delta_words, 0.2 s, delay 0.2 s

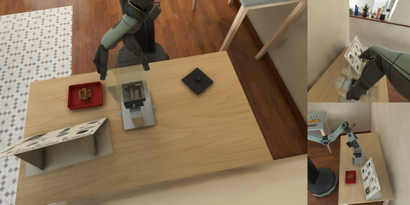R -109 467 311, 9 88 -46, -99 1 -17, 115, tips 19 -18 144, 28 126 149, 6 122 150, -16 122 146. Base. Camera 1679, -2 92 39, 100 3 0

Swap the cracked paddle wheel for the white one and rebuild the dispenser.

R left 2 down 2 tipleft 1 close 7t499523504i499481505m501490500r500494501 B500500500
